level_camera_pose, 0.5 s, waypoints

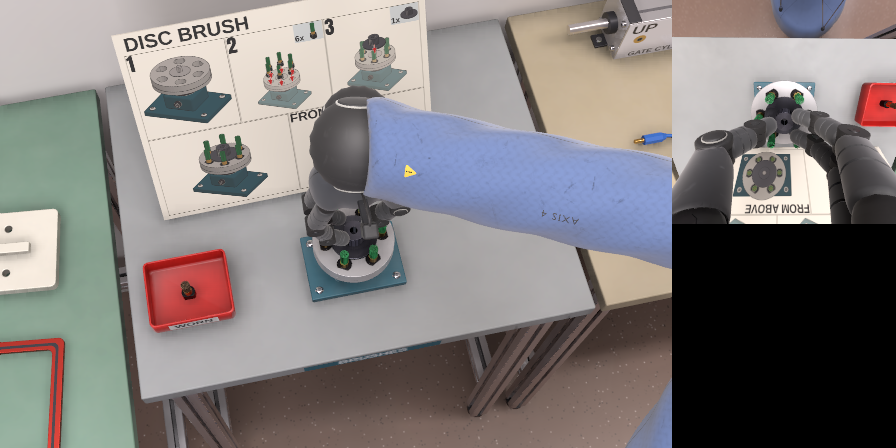R 18 1073 472, 0 100 0, -99 0 -15, 18, tips 0 -21 176, 15 19 178, -15 19 178. Base. Camera 2098, -1 92 40, 100 1 0
R504768368500600500401500485018t500500500i500500500m500500500 B500500500

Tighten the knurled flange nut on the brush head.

R504768368500600499456500410018t500499501i500501500
